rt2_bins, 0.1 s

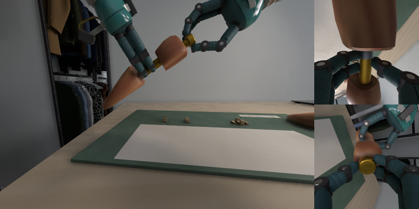R 487 -84 248, 10 85 -52, 27 48 83, 21, tips 0 -20 145, 12 19 147, -12 18 147. L 495 27 186, 44 -47 -76, 90 20 39, 13, tips 0 14 145, 12 -16 145, -12 -16 145. Base. Head 0 10. Camera 184 0 145, 98 0 -18, 0 -100 0

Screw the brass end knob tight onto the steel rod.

0 128 128 128 128 128 128 203 128 126 128 128 129 128 128 129 128 128 128 128 128 128 128 255 128 128 128 128 128 128 128 128 128 128 128 128 128 128
